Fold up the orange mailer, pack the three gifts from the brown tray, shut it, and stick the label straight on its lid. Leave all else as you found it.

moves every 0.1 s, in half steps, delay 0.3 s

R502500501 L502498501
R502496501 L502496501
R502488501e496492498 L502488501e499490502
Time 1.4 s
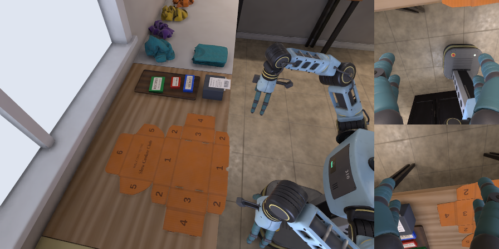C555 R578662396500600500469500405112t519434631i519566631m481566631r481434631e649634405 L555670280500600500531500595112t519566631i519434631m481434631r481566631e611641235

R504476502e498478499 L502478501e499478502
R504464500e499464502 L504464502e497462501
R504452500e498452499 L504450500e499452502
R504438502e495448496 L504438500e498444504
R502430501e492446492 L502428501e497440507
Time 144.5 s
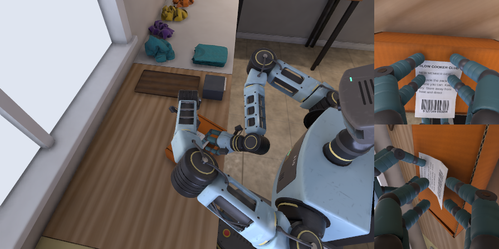C555 R523680355435564541554577465020t519482631i519519631m481518631r481482631e570621403 L501686371500600501557500582034t518526631i519476631m481475631r481525631e505614296

Lm500498500
R500500500i500501501 Li500496501
Lt501500500i500495501r500500501
hold
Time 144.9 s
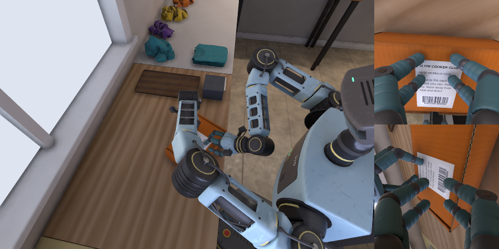C555 R525680354436564542554577465019t519482631i519517630m481518631r481482631e569619402 L501686371499600501557500582034t518526631i519476631m481475631r481526631e505614296

R500502500 Lt501500501m500499501
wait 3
R524488536492506488500t500493500i500506500m500506500r500494500 Li500495501
R545474572483512478500t500482500i500518500m500518500r500482500
R563464607478514469500t500481500i500519500m500519500r500481500 L499502497
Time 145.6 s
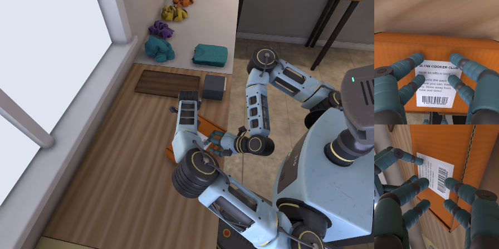C555 R525680354436564542554577465020t519482631i519518631m481518631r481482631e569619402 L501686371499600501556499583035t519526631i519475631m481474631r481526631e505614296

R565462622476514466500 L504490495498500499500
R560462630475510463500 L530480480498506499500t500499500
R552462633475506463500 L560474461498512499500i500497501
R549460634474504465500m500501500e680512558 L586482441i500502500m500500499e495456461
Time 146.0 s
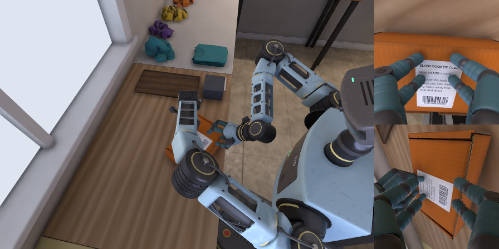C555 R532677365445574539560567456052t519465631i519534631m481534631r481467631e579618412 L501686370499600501556499583036t519526632i519474631m481475631r481526631e505614296

R545462628475502467500e656516537 L591496435i500504499
R531472594480500476500e606512517 L569514447
L540524467
L515526485
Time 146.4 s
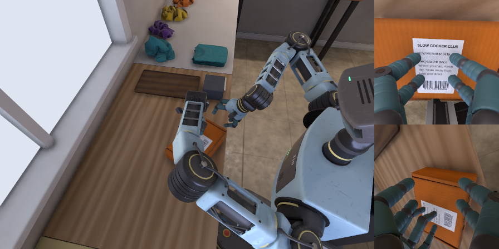C555 R540671385463588529570547446060t519462631i519538631m481538631r481462631e607618426 L510683365499600501560500580038t519525632i519471632m481474631r481526631e504609291

R500498504 L503524493
hold
L502510494
L502498494
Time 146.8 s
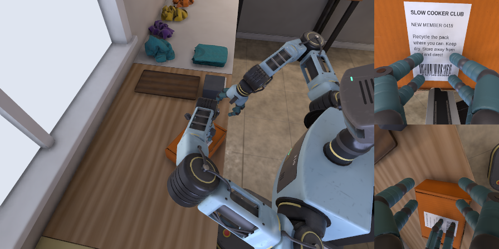C555 R543669395470593522573537443060t519462631i519538631m481538631r481462631e620620428 L516687360500600501561500579035t519525631i519474631m481474631r481526631e504607288

L499480493t499501500
R499500497 L489448480
L475416463
L456410435
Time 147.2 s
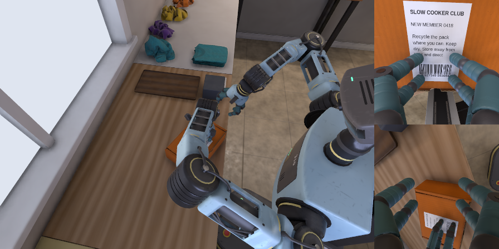C555 R543669395470593522573537443060t519462631i519538631m481538631r481462631e621620428 L516686360500600501561500579035t519525631i519474631m481474631r481526631e504607288

L439424413500502500500
L424442398
L417452390e486490385
L416456388e492494386
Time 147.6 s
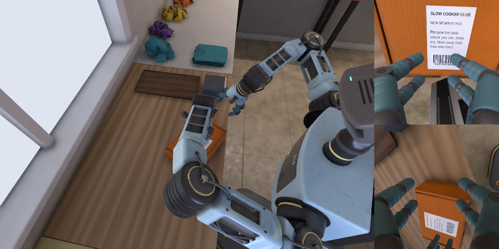C555 R543669395470593522573537443060t519462631i519538631m481538631r481462631e620620428 L512675354500600501561500579036t518526631i519474631m481474631r481526631e503603282

L421460390e498498393
L444470417
hold
L487494479
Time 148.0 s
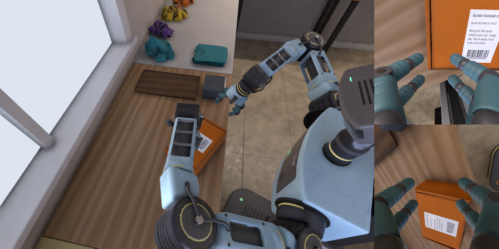C555 R543669395470593522573537443060t519462631i519538631m481538631r481462631e621620428 L499668338500600501561499579036t518526631i519474631m481474631r481526631e500601264

hold
hold
hold
hold
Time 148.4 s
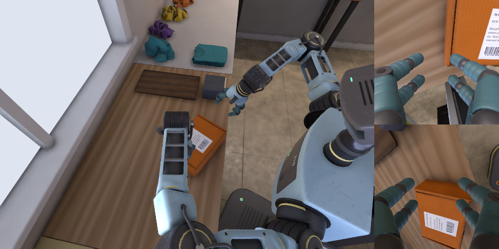C555 R543669395470593522573537443060t519462631i519538631m481538631r481462631e620620428 L493665330500600501561500579036t518526631i519474631m481474631r481526631e500601254

hold
R502498496
hold
hold
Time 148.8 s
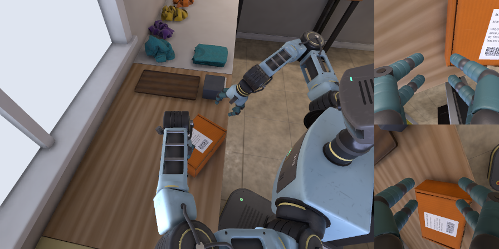C555 R543669395470593522573537443060t519462631i519538631m481538631r481462631e620620428 L493665330500600500561500579036t518526631i519474631m481474631r481526631e500601254

R503498499
hold
hold
hold
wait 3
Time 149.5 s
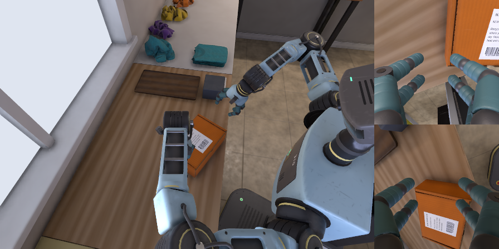C555 R543669395470593522573537443060t519462631i519538631m481538631r481462631e621620428 L493665330500600500561500579036t518526631i519474631m481474631r481526631e500601254

hold
hold
hold
hold
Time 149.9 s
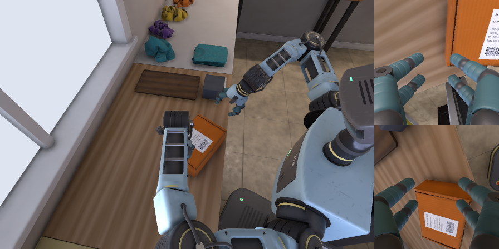C555 R543669395470593522573537443060t519462631i519538631m481538631r481462631e621620428 L493665330500600500561500579036t518526631i519474631m481474631r481526631e500601254

hold
hold
hold
hold
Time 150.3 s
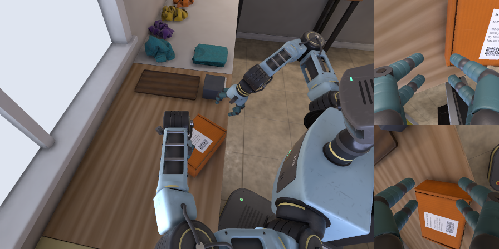C555 R543669395470593522573537443060t519462631i519538631m481538631r481462631e621620428 L493665330500600500561500579036t518526631i519474631m481474631r481526631e500601254

done
